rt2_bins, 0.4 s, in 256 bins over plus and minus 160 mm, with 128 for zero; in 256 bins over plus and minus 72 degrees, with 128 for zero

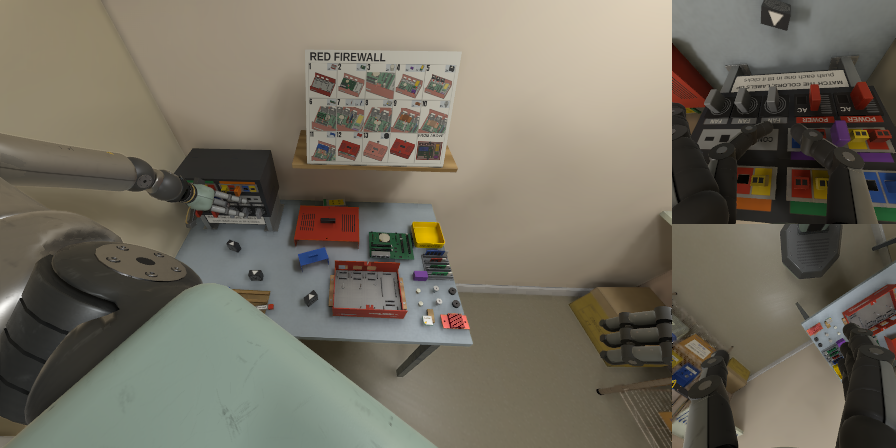R 379 -273 1330, 0 0 -100, 0 100 0, 126, tips 0 -75 145, 23 74 147, 0 74 147, -23 74 147. L 382 710 1056, 52 20 -83, -37 93 0, 20, tips 0 17 143, 23 -102 129, 0 -21 147, -23 -102 130. Base. Camera 110 42 1656, 54 36 -76, 56 -83 0

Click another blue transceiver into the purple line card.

0 129 128 128 128 128 128 0 128 128 128 128 128 128 128 128 128 128 128 128 115 120 127 128 128 128 190 128 131 129 128 128 128 128 128 128 128 128 128 128 128 128
